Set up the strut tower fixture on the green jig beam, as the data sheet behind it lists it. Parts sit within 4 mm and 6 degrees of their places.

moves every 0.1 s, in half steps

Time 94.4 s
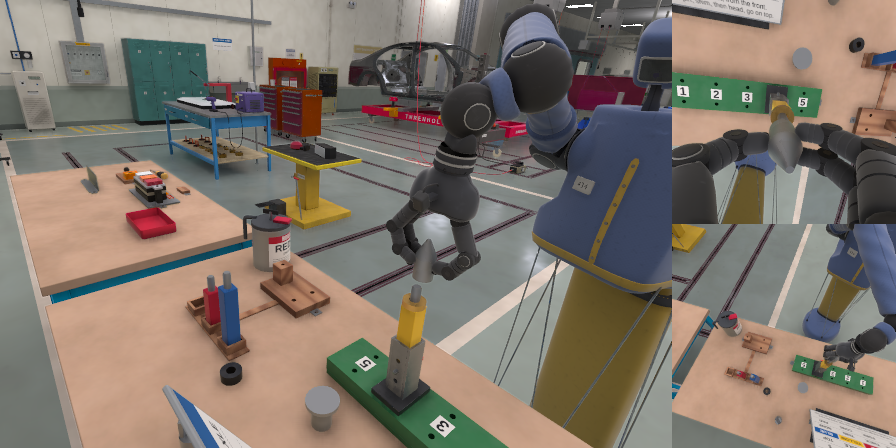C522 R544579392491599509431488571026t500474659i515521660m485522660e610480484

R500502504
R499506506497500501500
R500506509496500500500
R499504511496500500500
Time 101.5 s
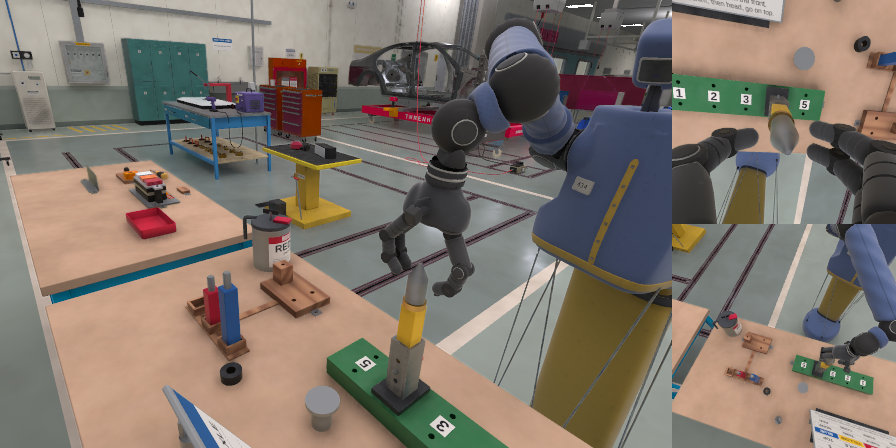C522 R543584392492599508431489571059t500458668i515539669m485539669e605486485

R509440496t500496503i500502502
R506452497t500499500
R505464498t500501499
R504480500
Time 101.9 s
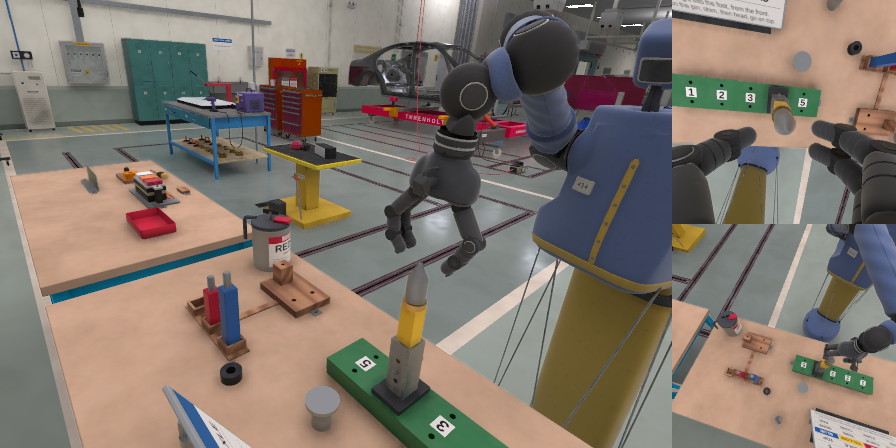C522 R544572391492599508431489571065t500455671i515542672m485542671e610482482

R503492502
R503496502
hold
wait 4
R503498504
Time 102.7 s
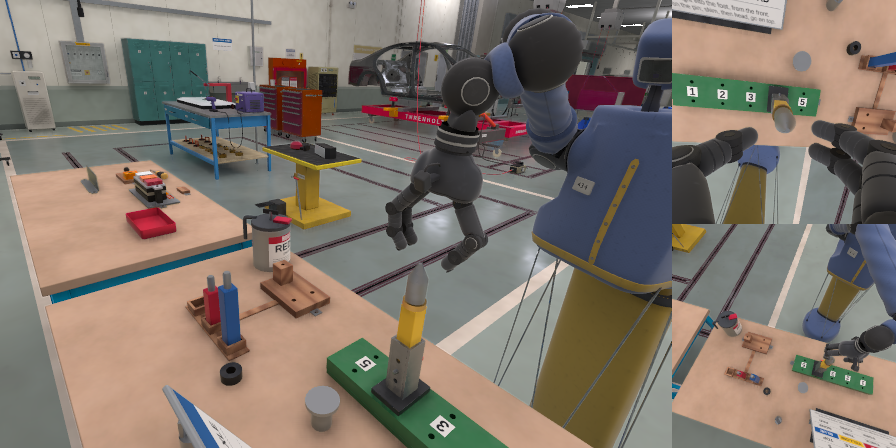C522 R544571391492599508431489571063t500457670i515542672m485542671e611482482

hold
hold
hold
hold
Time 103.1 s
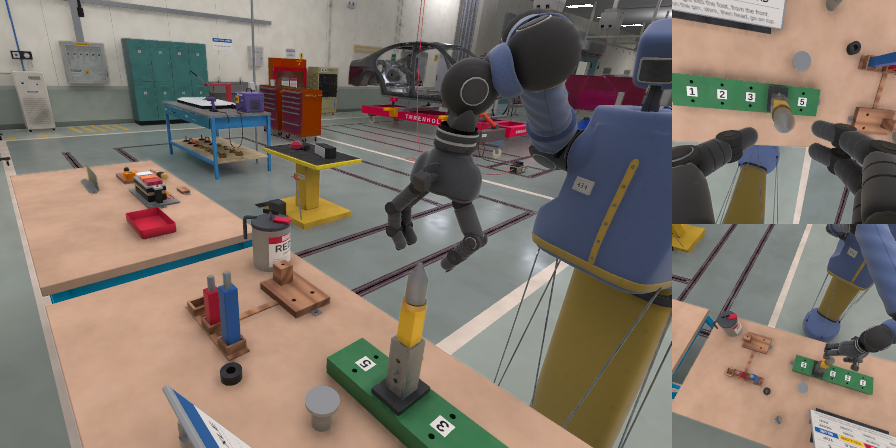C522 R544571392492599508431489571063t500457670i515542672m485542671e611482482

hold
hold
hold
hold
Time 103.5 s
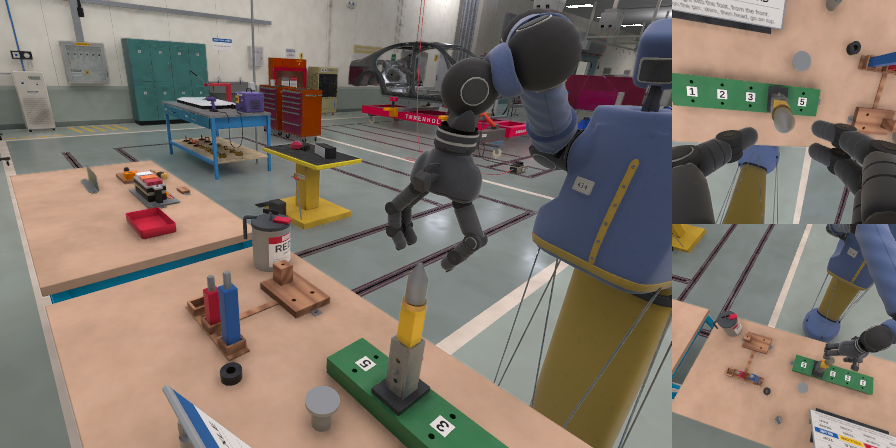C522 R544571392492599508431489571063t500457670i515542672m485542671e611482482

hold
hold
hold
hold
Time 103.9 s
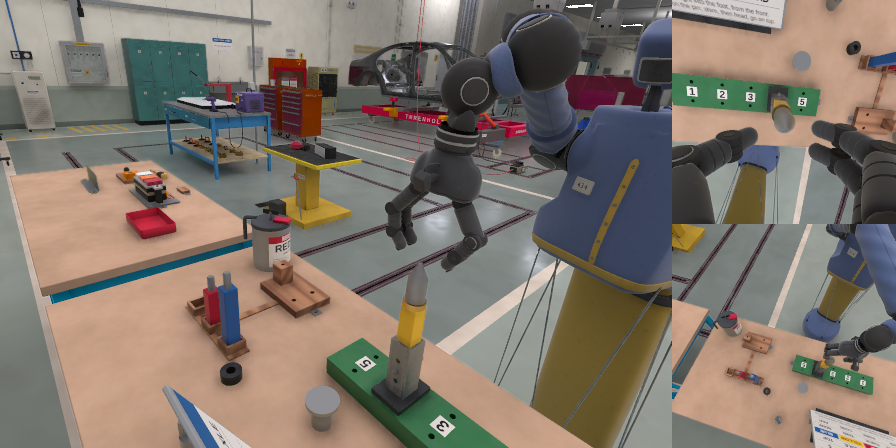C522 R544571392492599508431489571063t500457670i515542672m485542671e611482482

done
